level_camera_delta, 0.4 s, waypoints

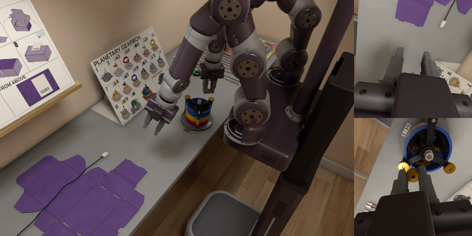R 193 785 1050, 2 100 1, -99 2 -16, 22. L -31 744 762, -31 95 4, -87 -30 40, 34. Base. Camera 948, 5 67 74, 100 -7 0

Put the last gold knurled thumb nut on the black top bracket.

R477511450498410500493 L500500501500500500500 B500500500
